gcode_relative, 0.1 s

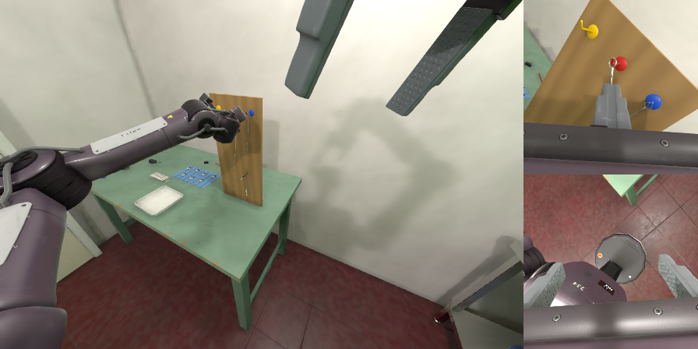R 306 -19 659, 8 31 -95, 61 -77 -20, 110. L 759 295 500, 94 33 -13, 34 -77 54, 0. Camera 142 23 677, 81 20 -55, 24 -97 0

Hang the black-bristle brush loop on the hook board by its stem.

T2 G91 G1 X8.9 Y3.1 Z-1.3
